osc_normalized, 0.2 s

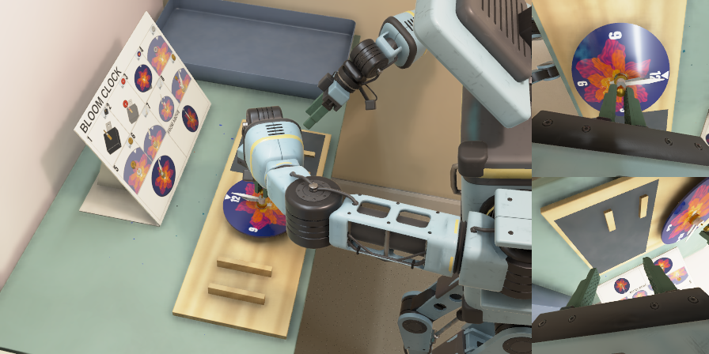R 435 -309 923, 57 30 -77, -8 95 31, 69. L 499 -64 899, 0 0 -100, 93 -37 0, 13. Base. Camera 301 901 2031, 13 -66 -74, -97 -23 3

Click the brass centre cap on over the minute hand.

[0.000, 0.000, 0.000, 0.000, 0.000, 0.000, -0.26, 0.002, -0.001, -0.022, 0.000, 0.000, 0.000, 1.00, 0.000, 0.000, 0.000]
